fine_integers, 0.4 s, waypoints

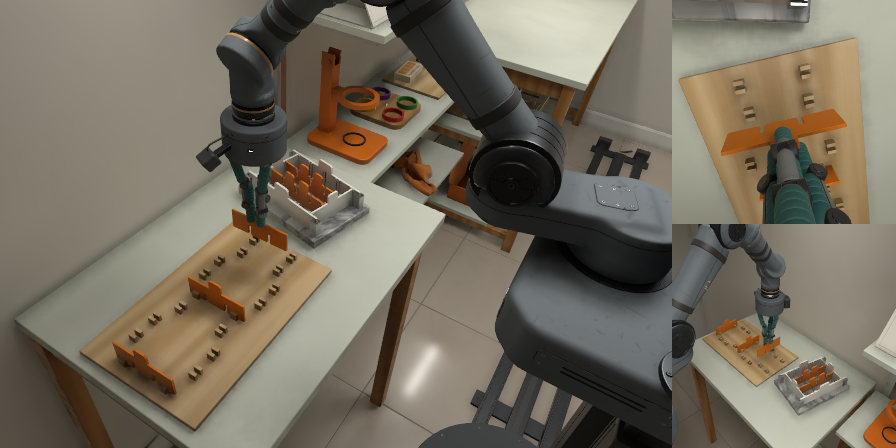R 587 103 930, 0 0 -100, -86 -52 0, 8. Camera 139 644 1535, 36 -66 -66, -85 -53 7
58718,10256,92977,27365,-15424,-60,826

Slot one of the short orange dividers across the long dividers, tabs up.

59951,3772,95669,29827,-9856,-142,43
